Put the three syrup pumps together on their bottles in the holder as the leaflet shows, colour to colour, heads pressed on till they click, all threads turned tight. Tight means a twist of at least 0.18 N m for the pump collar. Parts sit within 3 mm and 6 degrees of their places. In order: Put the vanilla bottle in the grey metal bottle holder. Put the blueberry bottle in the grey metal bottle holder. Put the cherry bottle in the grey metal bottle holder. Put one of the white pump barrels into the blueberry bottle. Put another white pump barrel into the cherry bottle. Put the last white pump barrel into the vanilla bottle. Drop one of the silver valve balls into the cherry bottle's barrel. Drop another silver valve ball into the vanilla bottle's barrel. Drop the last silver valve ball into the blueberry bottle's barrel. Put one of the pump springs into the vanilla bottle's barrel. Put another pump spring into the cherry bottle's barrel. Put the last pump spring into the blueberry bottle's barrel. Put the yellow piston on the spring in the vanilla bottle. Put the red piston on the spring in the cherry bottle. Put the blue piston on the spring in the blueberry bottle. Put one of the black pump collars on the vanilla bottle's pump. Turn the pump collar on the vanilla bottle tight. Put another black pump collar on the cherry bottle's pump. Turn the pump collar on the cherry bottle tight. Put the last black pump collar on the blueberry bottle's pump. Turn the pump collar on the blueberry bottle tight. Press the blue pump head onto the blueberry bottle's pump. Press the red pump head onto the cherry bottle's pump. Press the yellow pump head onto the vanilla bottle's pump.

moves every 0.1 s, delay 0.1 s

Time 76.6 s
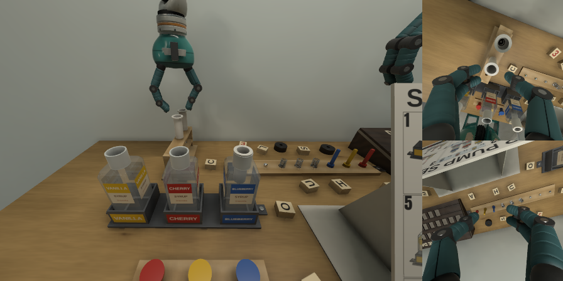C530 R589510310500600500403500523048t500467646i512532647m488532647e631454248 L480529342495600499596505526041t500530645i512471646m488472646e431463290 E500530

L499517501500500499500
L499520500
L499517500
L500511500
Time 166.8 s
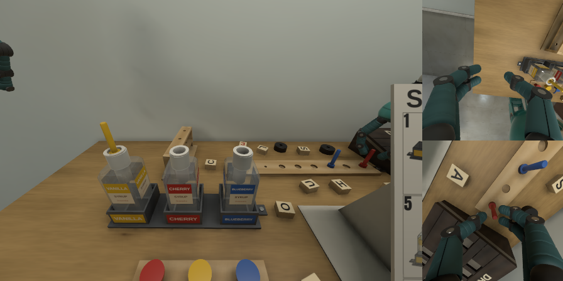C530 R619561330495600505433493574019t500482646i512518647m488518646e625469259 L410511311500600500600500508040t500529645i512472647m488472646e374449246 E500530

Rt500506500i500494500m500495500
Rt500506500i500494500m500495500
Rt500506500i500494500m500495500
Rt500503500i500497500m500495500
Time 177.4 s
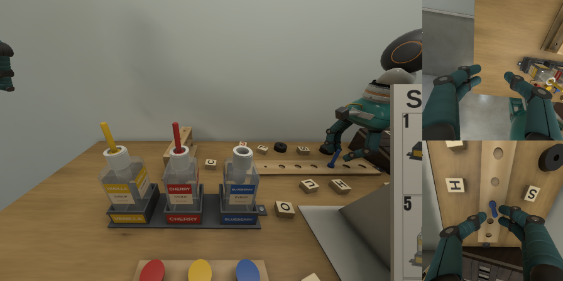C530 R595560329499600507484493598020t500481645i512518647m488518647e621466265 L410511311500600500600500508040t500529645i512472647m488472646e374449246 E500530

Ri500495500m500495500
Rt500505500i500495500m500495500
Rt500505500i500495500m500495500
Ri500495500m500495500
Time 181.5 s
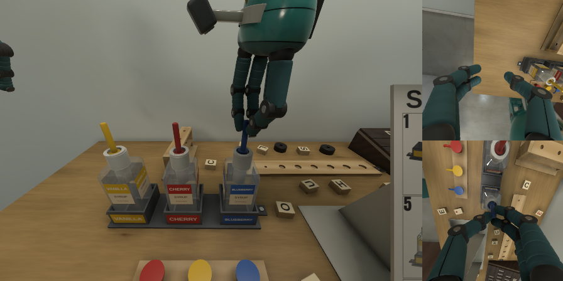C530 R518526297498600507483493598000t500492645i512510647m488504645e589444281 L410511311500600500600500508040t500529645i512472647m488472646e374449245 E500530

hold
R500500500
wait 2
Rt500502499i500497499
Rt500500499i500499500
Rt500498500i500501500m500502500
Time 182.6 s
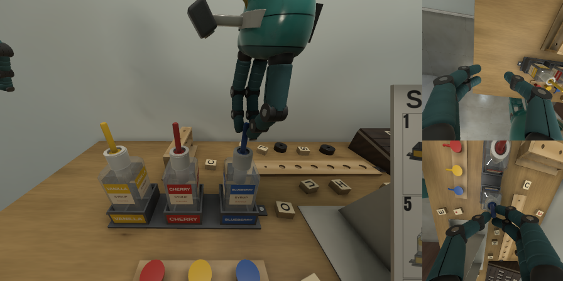C530 R518526297498600507483493598004t500488645i512512647m488506645e589444281 L410511311500600500600500508040t500529645i512472647m488472646e374449246 E500530

Ri500504500m500509501
Rm500506501
Rt500499500
hold
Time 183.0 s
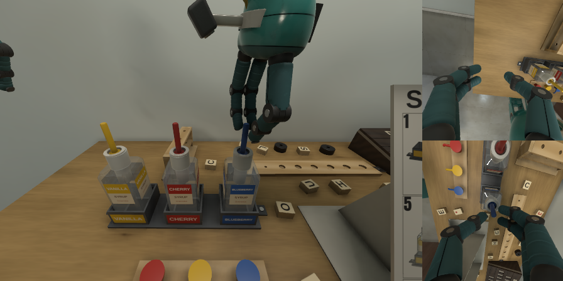C530 R518526297498600507483493598018t500482645i512518647m488516646e589444281 L410511311500600500600500508040t500529645i512472647m488472646e374449246 E500530

hold
R500497500
R500492500
R500485500
R500479500
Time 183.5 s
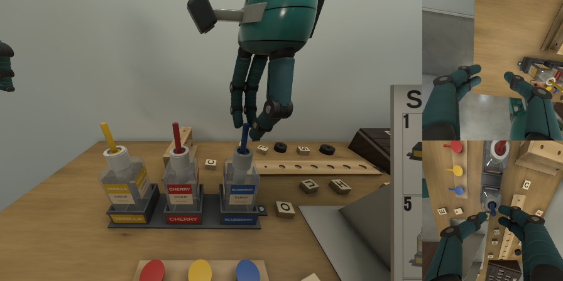C530 R518524297498600507483493598020t500481645i512518647m488518647e590444281 L410511311500600500600500508040t500529645i512472647m488472646e374449245 E500530

R500477500
R500480500e501487495
R500487500
R500494500
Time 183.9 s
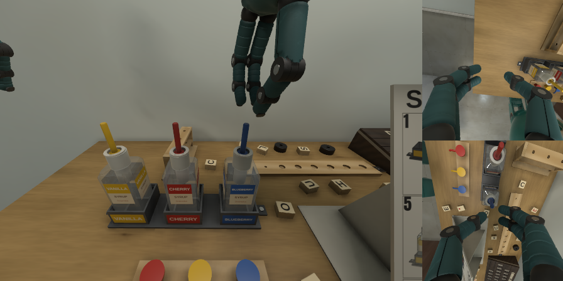C530 R518515297498600507483492598020t500481645i512518647m488518647e590438279 L410511311500600500600500508040t500529645i512472647m488472646e374449246 E500530

hold
hold
R500500500
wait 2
R500499500 L500498500
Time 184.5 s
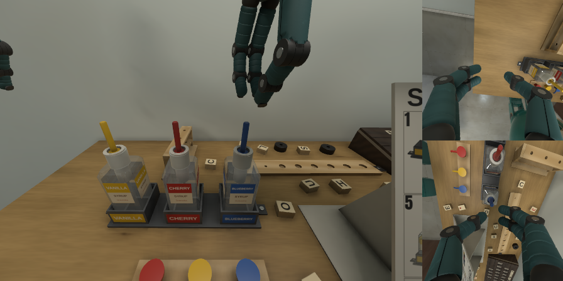C530 R518513297498600507483493598020t500481645i512518647m488518647e590437278 L410511311500600500600500508040t500529645i512472647m488472646e374449246 E500530

R500498500e502502502 Le499501499
R500498500e503506505 L500498500501500500500e497506500
Re504512508 Le495514501
Re504512507 Le496516501
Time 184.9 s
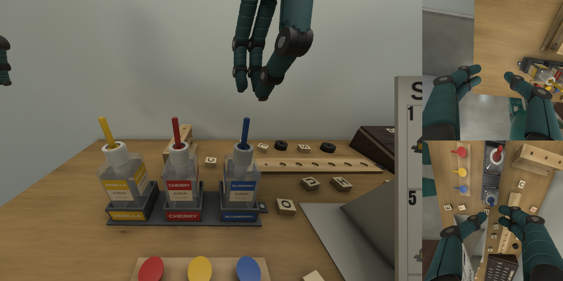C530 R518510297498600507483493598020t500481645i512518647m488518647e591436280 L410508311500600500600500508040t500529645i512472647m488472646e373447246 E500530

R500498500e504513506 L499498500500500500500e497516501
R500500499e503514506 Le498517503
Re502512504 L500500500e499516503
R500499500 Le500511503
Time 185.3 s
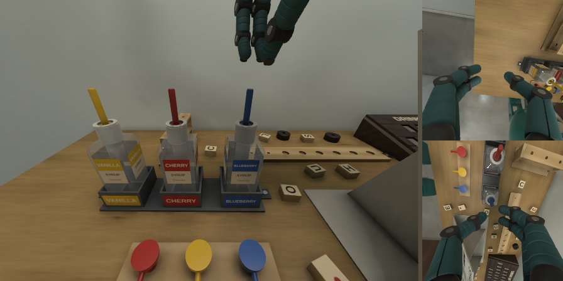C530 R518500298498600507483493598020t500481645i512518647m488518647e593432284 L410498312500600501600500508040t500529645i512472647m488472646e372445248 E500530

R500501500 L500501500
L500499500
hold
hold
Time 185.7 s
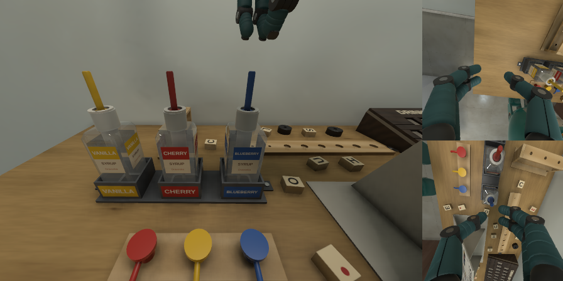C530 R518496299498600507483492598020t500481645i512518647m488518647e593430285 L410494312500600501600500508040t500529645i512472647m488472646e372444248 E500530

hold
hold
R505505506500498500500t500492500i500507500m500508500
R512510514500496500500t500484500i500516500m500516500
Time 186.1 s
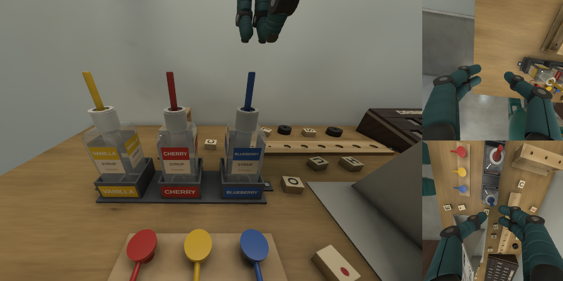C530 R518496299498600507483492598020t500481645i512518647m488518647e593430285 L410494312500600501600500508040t500529645i512472647m488472646e372444248 E500530

R519517523499493500500t500484500m500516500
R524523530499490500500i500511500
R528526534500488500500
R530527536500487500500t500499500
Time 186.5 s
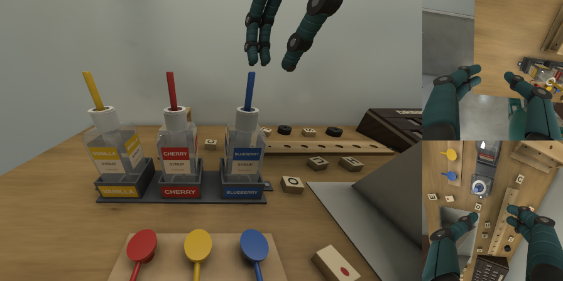C530 R527505310497600505471494595051t500465646i512533647m488534647e599437285 L410494312500600501600500508040t500529645i512472647m488472646e372444248 E500530

R530528537500487499500
R530528537500487499500
R530528537500487499500
R530528537500487499500
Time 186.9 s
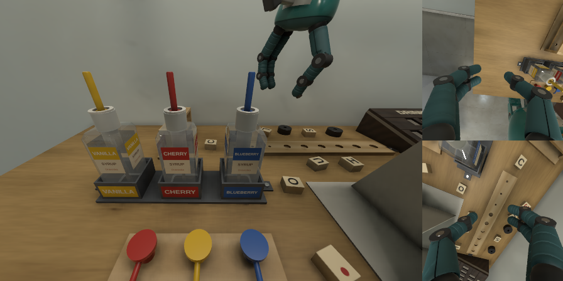C530 R541517326497600504453495588053t500464646i512534647m488535647e605446284 L410494312500600501600500508040t500529645i512472647m488472646e372444248 E500530

R530528537500487499500
R530527537501487500500e498515505
R530527537501487500500
R530528537500487499500
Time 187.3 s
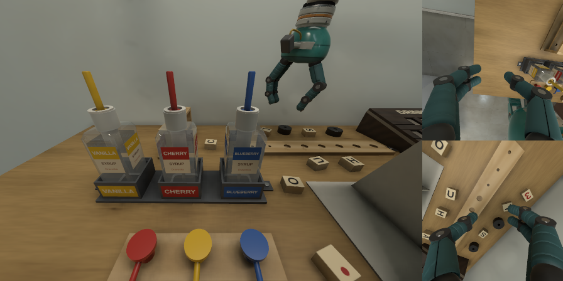C530 R555529342497600503436496577053t500464646i512534647m488535647e606454286 L410494312500600501600500508040t500529645i512472647m488472646e372444248 E500530

R528529535500487499500
R525529531501488499500
R517527522501491499500
R509523511501494499500
